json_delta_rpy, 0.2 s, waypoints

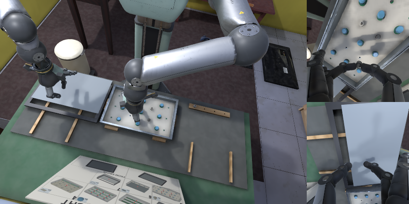R 484 -288 945, 0 0 -100, -100 0 0, 28, tips 0 -24 145, 23 101 131, 0 22 147, -23 101 131. L 481 28 921, -15 -8 -99, 84 51 -17, 8, tips 0 16 129, 23 -84 142, 0 -10 131, -23 -85 141. Base. Camera 792 114 1608, -48 -1 -88, -21 97 11

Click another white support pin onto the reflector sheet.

{"right": {"position": {"x": 0.1, "y": 0.7, "z": 0.5}, "rotation": {"roll": 0.0, "pitch": -0.1, "yaw": -0.1}, "thumb": {"thumb_x": 0.0, "thumb_y": -0.1, "thumb_z": 0.3}, "index": {"index_x": 0.0, "index_y": 2.5, "index_z": -2.4}, "middle": {"middle_x": 0.0, "middle_y": 0.3, "middle_z": 0.1}, "ring": {"ring_x": 0.0, "ring_y": 1.9, "ring_z": -1.7}}, "left": {"position": {"x": 5.0, "y": -16.2, "z": -17.7}, "rotation": {"roll": -0.1, "pitch": -0.2, "yaw": -0.4}, "grip": 0.00, "thumb": {"thumb_x": 0.0, "thumb_y": -4.7, "thumb_z": -2.4}, "index": {"index_x": 0.0, "index_y": 0.1, "index_z": 0.1}, "middle": {"middle_x": 0.0, "middle_y": 5.2, "middle_z": -2.6}, "ring": {"ring_x": 0.0, "ring_y": 0.6, "ring_z": 0.2}}, "base": {"forward": 0.3, "left": -0.4, "turn_left": 0.0}}
